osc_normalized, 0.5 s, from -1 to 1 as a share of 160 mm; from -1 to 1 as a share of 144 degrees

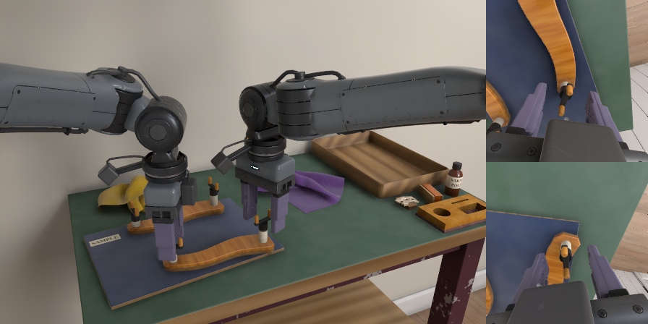R 287 -109 73, 0 0 -100, -94 -35 0, 55. L 304 59 63, 0 0 -100, -87 50 0, 55. Base. Camera -294 221 480, 82 -41 -41, -44 -90 0

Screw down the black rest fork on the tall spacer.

[0.005, -0.001, 0.002, -0.001, -0.002, 0.448, -0.17, 0.001, 0.000, -0.001, -0.002, 0.002, 0.446, -0.17, 0.000, 0.000, 0.000]
